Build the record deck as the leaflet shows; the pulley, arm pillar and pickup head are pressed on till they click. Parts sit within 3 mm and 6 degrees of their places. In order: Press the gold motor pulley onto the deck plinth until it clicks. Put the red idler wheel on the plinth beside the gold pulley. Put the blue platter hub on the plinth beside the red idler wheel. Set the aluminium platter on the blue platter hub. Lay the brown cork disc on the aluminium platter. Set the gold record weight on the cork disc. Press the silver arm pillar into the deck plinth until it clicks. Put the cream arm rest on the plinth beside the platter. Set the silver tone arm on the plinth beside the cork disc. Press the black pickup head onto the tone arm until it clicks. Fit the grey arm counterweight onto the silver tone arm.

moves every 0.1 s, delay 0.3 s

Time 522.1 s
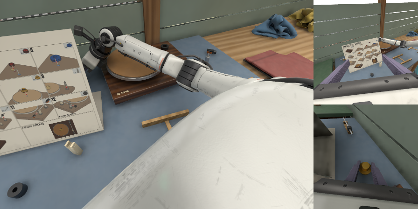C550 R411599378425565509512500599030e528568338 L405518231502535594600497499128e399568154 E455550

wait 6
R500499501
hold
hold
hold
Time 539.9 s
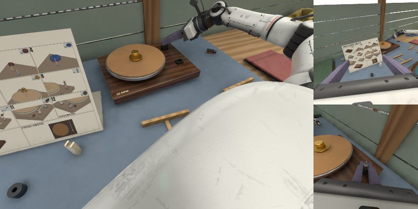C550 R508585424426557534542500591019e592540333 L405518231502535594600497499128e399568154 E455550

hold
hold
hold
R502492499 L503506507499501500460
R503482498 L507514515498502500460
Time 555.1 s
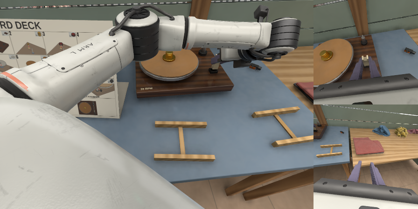C550 R669563252517558579598500478034e606526144 L559581377488570570599505512021e492533326 E535550

L502504503
L504502504
L502504503503500498500
L500504501506500496500
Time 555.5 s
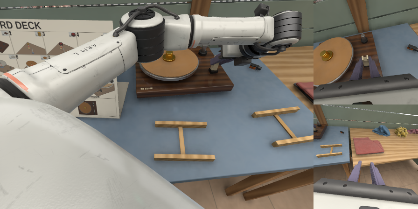C550 R669563252517558579598500478034e606526144 L559583378486573566599509512021e494533325 E535550

L500505500507500495500
L499505500506500496500
L499505499505500496500
L499505499504500497500
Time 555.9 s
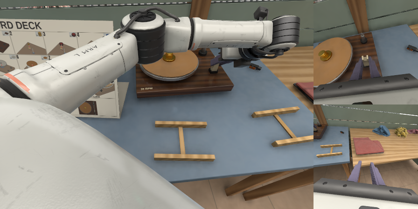C550 R669563252517558579598500478034e606526144 L559584378488571570599505512021e492534326 E535550

hold
hold
hold
L500502500500500500515
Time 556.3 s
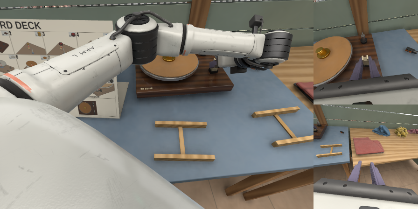C550 R669563252517558579598500478034e606526144 L559585377491566575599500512021e490536328 E535550

hold
hold
hold
hold
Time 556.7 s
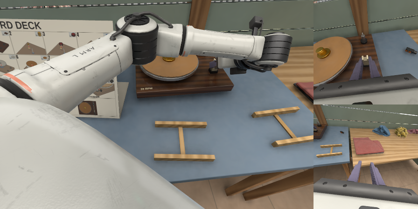C550 R669563252517558579598500478034e606526144 L559585377491565575599500512021e490536328 E535550

hold
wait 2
L500492499
L500482498
L500469497
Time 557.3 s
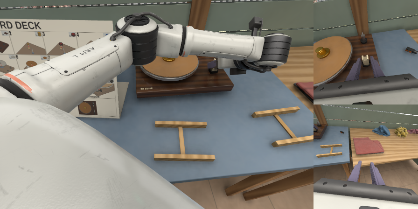C550 R669563252517558579598500478034e606526144 L559586377491566575599500512036e490536328 E535550

L497462496500501500500
L482470497500506500500
L466483499500512500500
L457493501500515500500
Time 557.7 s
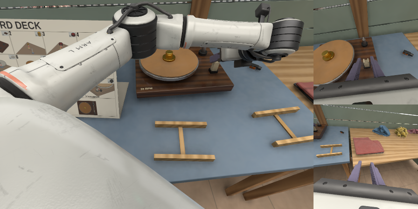C550 R669563252517558579598500478034e606526144 L558574376492566575599500511036e489530328 E535550

L456499501500515500500
L462501500499513501500
L470502500499511501500
L481503500500507500500
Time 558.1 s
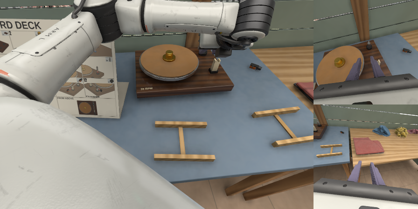C550 R669563252517558579598500479034e606526144 L542569376508565576600499490036e463528338 E535550

L490505500500503500500
L496504500
hold
hold
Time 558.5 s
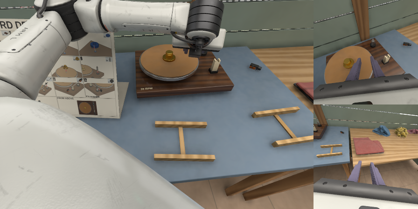C550 R669563252517558579598500478034e606526144 L532570376516565574598499479036e448529340 E535550

hold
B498500495
B494500485
B490500474
R500500498 L501499498500501500500 B486500463
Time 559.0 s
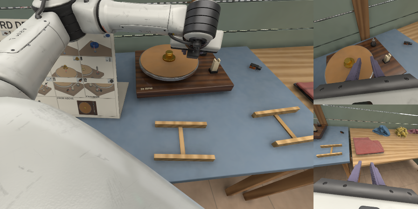C550 R669563252517558579598500478034e606526143 L532571376516566574598500479036e448529340 E535550

R500500498 L501500499 B482501454
B479501446
R500499499 B477501439
L501500499 B475502432
